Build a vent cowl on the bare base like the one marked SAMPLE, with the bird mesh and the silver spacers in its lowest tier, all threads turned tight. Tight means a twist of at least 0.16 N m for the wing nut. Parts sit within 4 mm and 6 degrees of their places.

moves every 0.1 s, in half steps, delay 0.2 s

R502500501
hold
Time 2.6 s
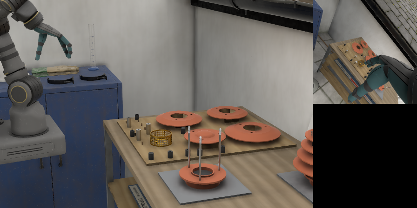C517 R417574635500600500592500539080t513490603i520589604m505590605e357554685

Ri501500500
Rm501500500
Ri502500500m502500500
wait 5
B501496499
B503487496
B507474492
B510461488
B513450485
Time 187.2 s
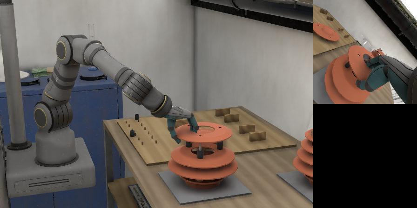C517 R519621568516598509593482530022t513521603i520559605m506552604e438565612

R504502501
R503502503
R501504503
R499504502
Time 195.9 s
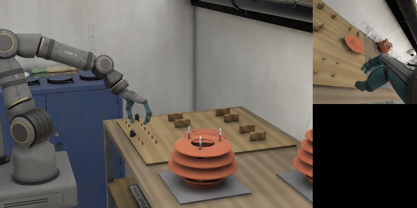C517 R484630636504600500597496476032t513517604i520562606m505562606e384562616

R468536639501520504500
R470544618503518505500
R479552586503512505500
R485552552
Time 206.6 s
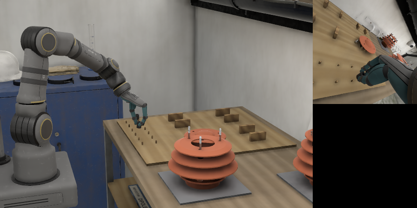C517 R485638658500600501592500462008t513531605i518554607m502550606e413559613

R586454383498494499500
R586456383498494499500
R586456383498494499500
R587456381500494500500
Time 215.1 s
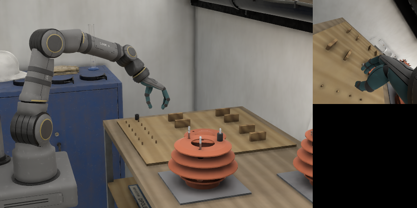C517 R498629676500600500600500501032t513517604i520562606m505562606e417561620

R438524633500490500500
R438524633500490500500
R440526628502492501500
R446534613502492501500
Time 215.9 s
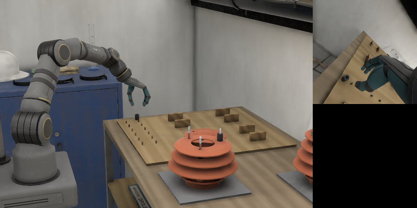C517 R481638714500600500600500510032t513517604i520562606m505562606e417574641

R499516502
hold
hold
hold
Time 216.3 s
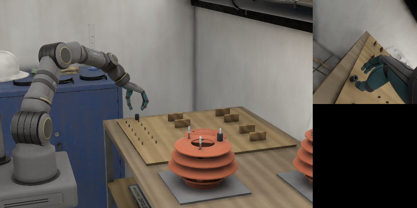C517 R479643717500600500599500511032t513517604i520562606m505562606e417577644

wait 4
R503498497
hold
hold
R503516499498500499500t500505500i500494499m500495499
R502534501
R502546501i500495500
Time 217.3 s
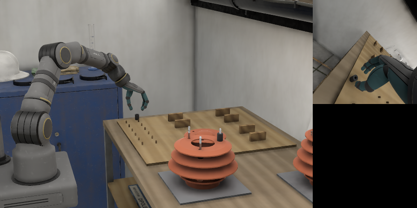C517 R479643717500600501599500511032t513517604i520562606m505562606e417576644

R500544500t500501500i501500500m500499500
R501530498t500506499i500498500m500497499
Rt500499500i501500500m501500500
Rt500505499i500497499m500497499
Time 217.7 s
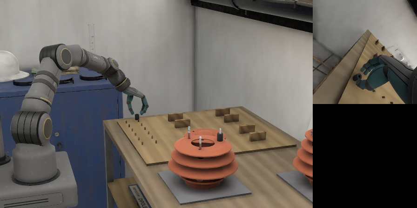C517 R480649717500600500599500511023t513521604i520557605m505557605e417578646

Rt500499501i500500501m500500501
R501500498t500503500i499499500m500499500
Rt501508498i499496499m500497499
Rt500504500i498496500m498496500
Rt500505501i498496500m498496501
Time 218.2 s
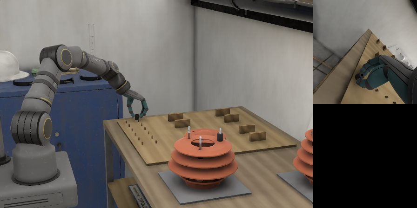C517 R480651717500600500599500511019t513524604i520556605m505555605e417579647

Ri498496500m498496500
Rt499503501m500496500
Rt499504500i499496500m500497500
Rt499507500
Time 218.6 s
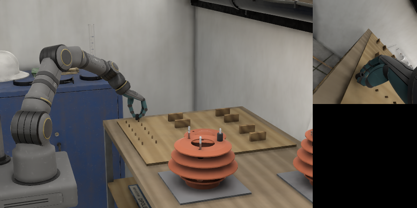C517 R480651717500600500599500511011t513528605i518553606m503550605e417579647

Rt500510498m500498500
Rt501511497m500497500
hold
hold
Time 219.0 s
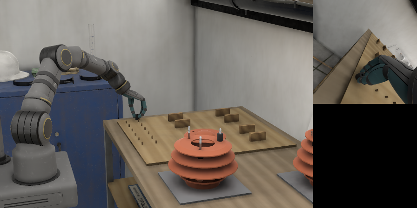C517 R479651717500600500599500511009t511529606i517553606m503549606e417579647

R503484499
R502464492
R509442473
R517430447
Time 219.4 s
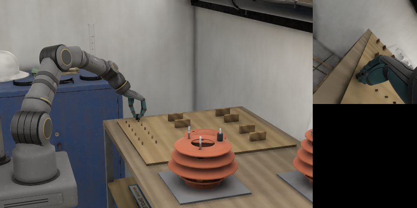C517 R480651717500600500599500511007t512531605i517554607m503548606e417579647

R530434415
R538444388
R543452369
R543456361
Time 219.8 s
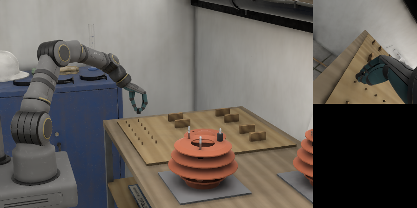C517 R481641711500600500599500511007t512531605i517555607m503548606e416573641

R546458357
R546458359
R546458359
R546458359
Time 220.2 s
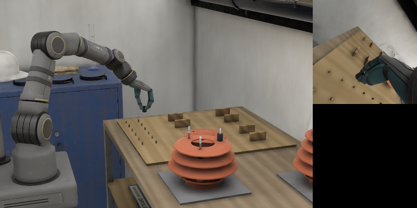C517 R488634691500600500599500511007t512531605i517555607m503548606e415564626

R546458359
R546458359
R546458359
R546458359
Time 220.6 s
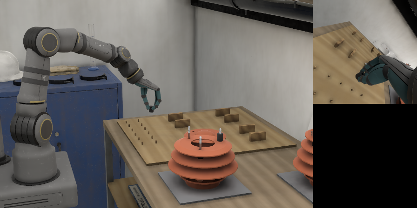C517 R496627666500600500599500511007t512531605i517555607m503548606e413558609

R546460359
R546460359
R546460359
R546458359
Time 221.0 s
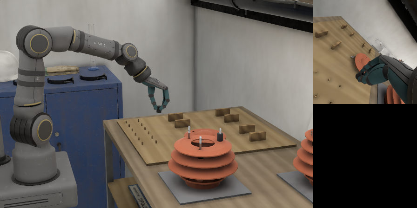C517 R502621647500600500599500511007t512531605i517555607m503548606e411557602

R546460359
R546462359
R546464357
R546468357
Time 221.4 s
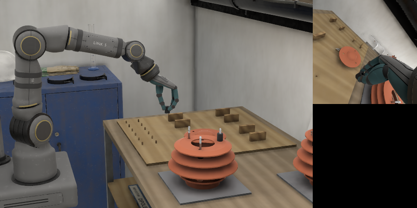C517 R509615626500600500599500511007t512531605i517555607m503548606e409557596

R546472357
R547476355e555508545
R547482355
R549484356
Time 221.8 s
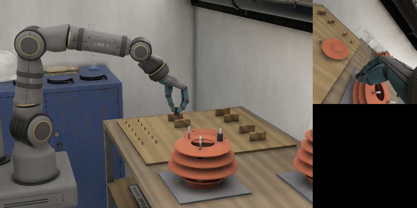C517 R515610604500600500599500511007t512531605i517555607m503548606e412557598

R549488356
R548494358
R545500369
R537504386
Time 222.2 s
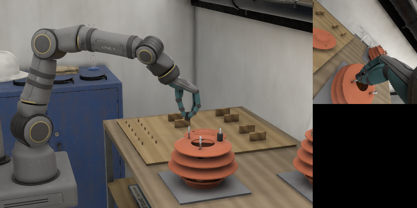C517 R522607581499600500599501511007t512531605i517555607m503548606e424560605

R527510418
R515514448
R508514475
hold
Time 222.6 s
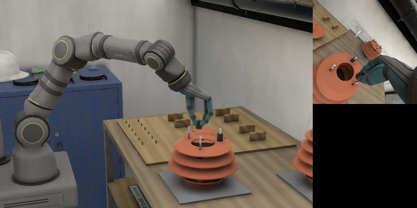C517 R529607563500600500599500511007t512531605i517555607m503548606e439566601

hold
hold
hold
hold
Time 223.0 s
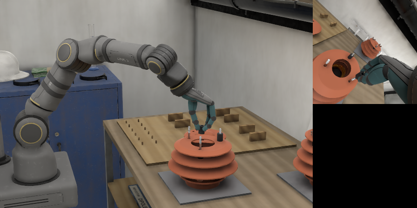C517 R530609560500600500599500511007t512531605i517555607m503548606e441568599

hold
hold
hold
R499500502
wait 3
R500500500501500498500
R496502499505500491500
R492506498508500482500
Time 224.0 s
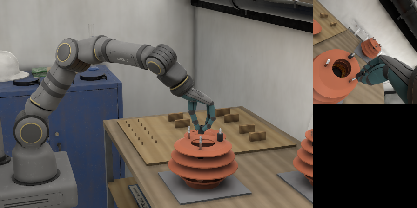C517 R529609560500600500599500511007t512531605i517555607m503548606e440567600

R490510497508500482500
R492514498507500485500
R498516499
R500516500
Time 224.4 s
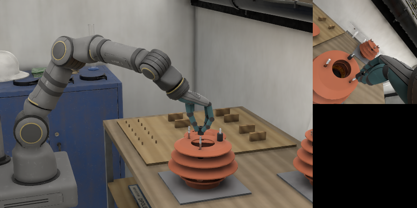C517 R528610560508600503599492511007t512531605i517555607m503548606e437565599

R500514500
R500510500
R500506500
hold
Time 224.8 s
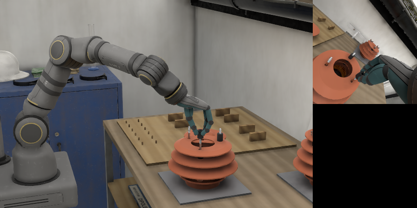C517 R528613560510599504599490511007t512531605i517555607m503548606e436565599

hold
hold
R502508501499500504500
R502516501498500508500
R504530501494500513500
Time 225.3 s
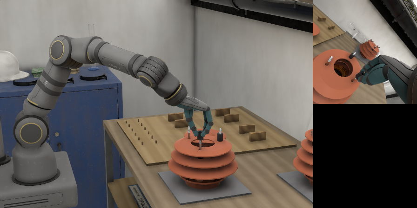C517 R528613560510599504599490511007t512531605i517555607m503548606e436565599

R504538501493500517500
R504538501493500515500
R502530501494500511500
hold
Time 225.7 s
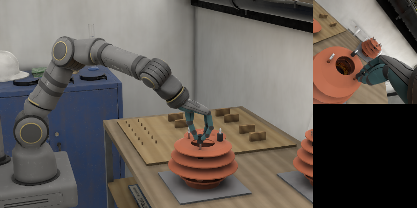C517 R528617560505600502599495511007t512531605i517555607m503548606e438566599

R500508500
R500502500499500502500
hold
hold
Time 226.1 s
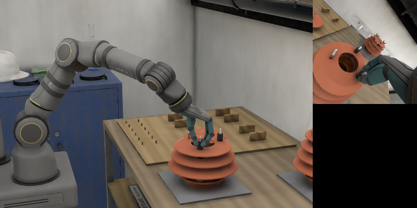C517 R529621560500600500599500511007t512531605i517555607m503548606e440567600

hold
R500500500t500500499i500497499m500500499
R500500500500498500500t500499500i500499500m500499500
Ri500501500m500501500
R500496500500500500500t500499500i499502500m500502500
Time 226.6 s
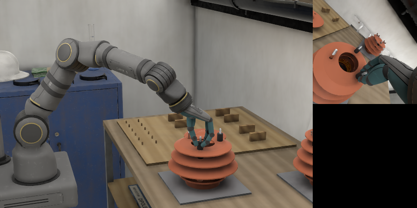C517 R529621560500600500599500511009t512530605i517555607m503548606e440567600

R500484500t500499500i499503500m500503500
R500472500t500497500i499503500m500503500
R500464500t501491500i501506499m500509500
R500466500t501490499i502505498m501509499
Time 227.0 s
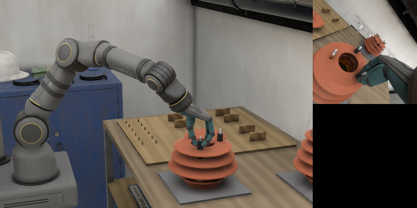C517 R528620560500600500599500511012t512529605i516558607m503551606e440567600

R500476500i503501499m502506499
Rt500496499i502498499
Rt500499500
Ri501498500
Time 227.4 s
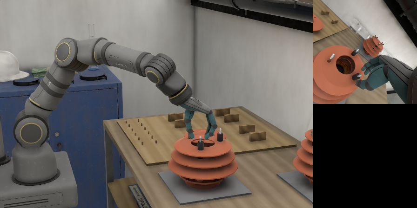C517 R528615560500600500599500511028t512520604i519562605m504559605e440567600

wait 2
R501488503t500503500i500498500m500497500
R501478504498496499500t500505500i500495500m500495500
R499478515492488499500t500505500i500495500e494496511
R498484527484476497500t500501500i500499500m501500500e487492515
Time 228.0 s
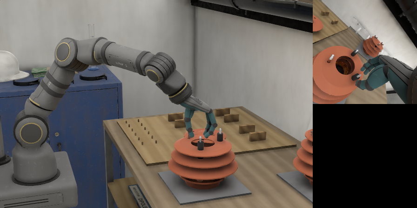C517 R528614560500600500599500511025t512521605i520558605m505558605e440567600

R495494541478466497500t501506499i500497499m500498499
R493498546473460498500t500502500i500498500m500498500
R492500550472456497500t500504499i500497499m500498499
R492500552470456496500t501509498i499495499m500496499
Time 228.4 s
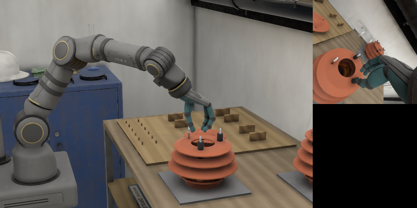C517 R528612564502600492597500523016t513525604i520554605m505554605e438566601

R491500554470454496500t500501500i500499500m500499500
R491500554470454496500t500504499i500498500m500498500
R493500554470454496500t499495501i501502501m500501501
R493502553470454496500
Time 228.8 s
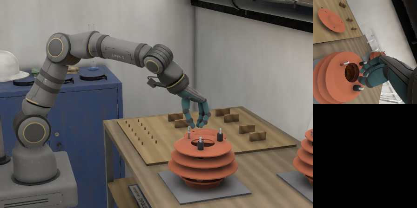C517 R527612571507597477589504545008t513530603i520551605m505552604e433563603

R493502554470454496500
R492502552470454496500i500501500
R490500551470454496500
R490500551470454496500
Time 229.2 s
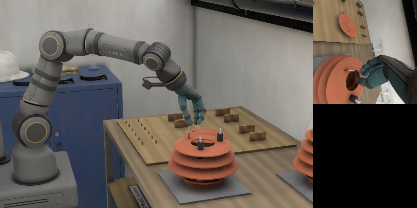C517 R526612579516592464576512564013t512527604i520552605m505552605e428561604

R490502551470454496500
R492502552470454496500
R492504552470456496500
R492506550470456496500
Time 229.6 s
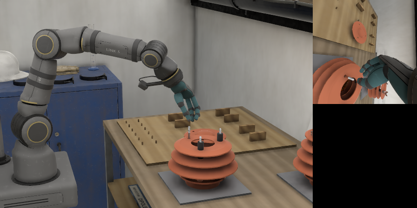C517 R525612587528585455558522578013t512526604i520553605m505552605e423560604

R490508549470454496500
R490512549470454496500
R490514549472454497500
R490518549472454497500
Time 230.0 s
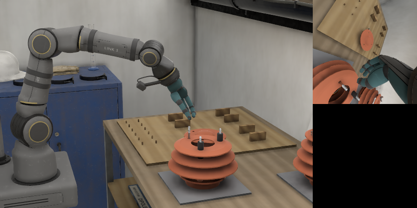C517 R524612594542576450539535585013t512526604i520553605m505552605e420559603

R490522549470454496500
R490524549470454495500
R490526549470454495500
R491528548470454496500
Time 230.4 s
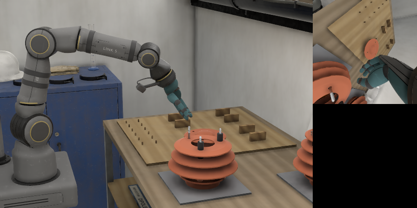C517 R523615602555567450518548586013t512526604i520553605m505552605e417558603

R491528548470454496500
R491528548470454496500
R491528548470456496500
R491528546470454496500
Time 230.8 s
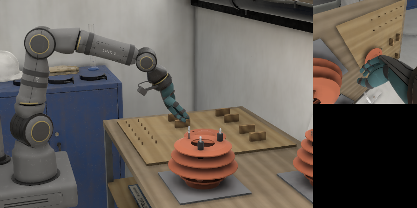C517 R522619610569558456499562579013t512526604i520553605m505552605e416558603

R491528546470454496500
R491528546470454496500
R491528546470454496500
R493528546470454496500
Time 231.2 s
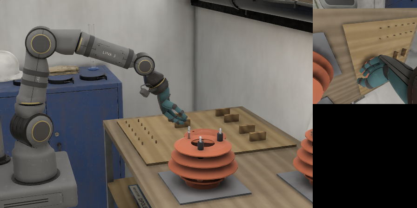C517 R521623618580549465482574565013t512526604i520553605m505552605e416558604

R493528546470454496500
R491528546470456496500
R491528546472456497500
R493528546472454497500
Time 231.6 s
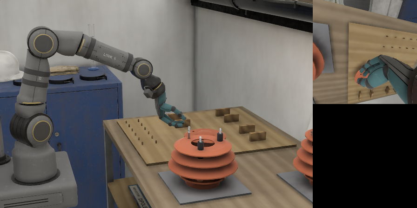C517 R520627625588543478470584546013t512526604i520553605m505552605e417558606

R494528544470454496500
R494528544470454496500
R494526544470456495500
R495526542472456495500
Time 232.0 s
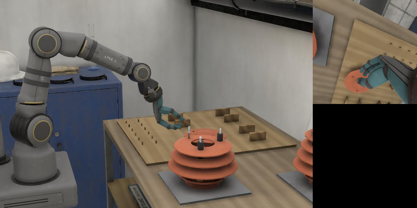C517 R519632633592539494463590523013t512526604i520553605m505552605e418559608

R495532536476462496500
R497538528480470498500e510508526
R496544518487480500500e512510529
R499544510e511510525
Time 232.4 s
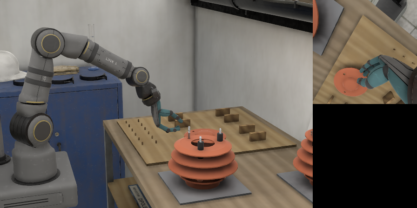C517 R517637641592537510463593500013t512526604i520553605m505552605e420560612

R499532504
hold
hold
hold
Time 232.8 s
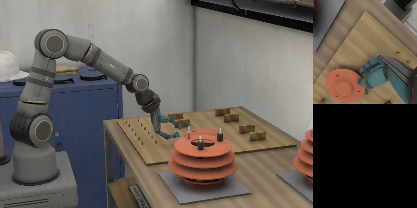C517 R517642642592538513463593495013t512526604i520553605m505552605e421561615

hold
hold
R503500499
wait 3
R506512502
R513524504499500497500
R525532506
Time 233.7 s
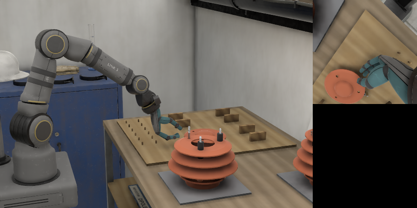C517 R517643642592538513462593495013t512526604i520553605m505552605e421561615

R537532508
R546522507
R548512507
R539502504501500496500
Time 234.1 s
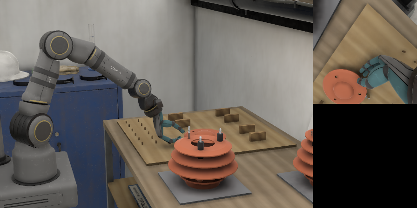C517 R520647643592537513463593494013t512526604i520553605m505552605e424563618

R525496502502500492500
R515494501502500488500
R506494500502500488500
hold
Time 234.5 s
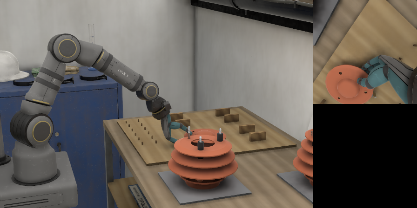C517 R527648644592536513465593495013t512526604i520553605m505552605e429566620

hold
R501498498
hold
hold
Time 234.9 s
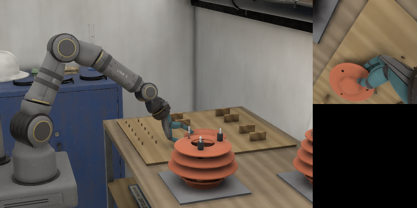C517 R527647644594531513470595495013t512526604i520553605m505552605e428565621

hold
hold
R501500498
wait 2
Rt502515497
Rt504523491
Rt504522491
Rt505521489
Rt504520486
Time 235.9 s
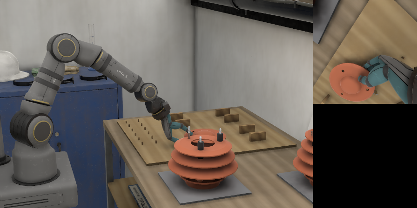C517 R527647644594531513470595495003t514537602i520553605m505552605e428565621

Rt504520486
R501502498i499495499
Rt503516489i499493499
hold
